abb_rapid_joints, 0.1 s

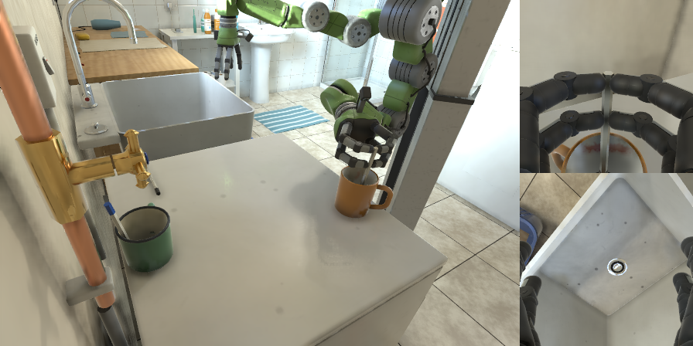R joints -26 60 34 14 127 139 63, 631 72 982, 0 0 -100, 0 100 0, 126, tips 18 -74 147, 18 74 147, -18 74 147, -18 -74 147. L joints 51 -35 36 121 91 81 -61, 135 605 1001, -34 93 -13, 94 34 1, 2, tips 18 10 130, 18 -8 130, -18 -9 130, -18 9 130. Torso joints 625. Camera 228 1138 1291, 20 -80 -56, -96 -27 5
T_ROB_R: MoveAbsJ [-26.0,59.7,34.2,14.3,127.0,138.7,63.0], vmax, fine, tool0;
T_ROB_R: g_MoveTo 126.1;
T_ROB_R: Set_thumb [18.4,-73.8,146.7];
T_ROB_R: Set_index [18.4,73.6,146.7];
T_ROB_R: Set_middle [-18.4,73.6,146.7];
T_ROB_R: Set_ring [-18.4,-73.6,146.7];
T_ROB_L: MoveAbsJ [51.3,-35.4,36.4,120.6,91.3,80.6,-60.8], vmax, fine, tool0;
T_ROB_L: g_MoveTo 2.1;
T_ROB_L: Set_thumb [18.4,9.8,129.7];
T_ROB_L: Set_index [18.4,-8.3,130.0];
T_ROB_L: Set_middle [-18.4,-8.8,129.9];
T_ROB_L: Set_ring [-18.4,9.5,129.9];
Set_torso [624.6];

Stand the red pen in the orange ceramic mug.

T_ROB_L: MoveAbsJ [52.0,-35.4,34.3,119.3,91.4,78.2,-57.1], vmax, fine, tool0;
T_ROB_L: g_MoveTo 0.0;
T_ROB_L: Set_thumb [18.4,6.1,127.7];
T_ROB_L: Set_index [18.4,-1.3,125.9];
T_ROB_L: Set_middle [-18.4,-1.2,125.7];
T_ROB_L: Set_ring [-18.4,1.3,125.7];
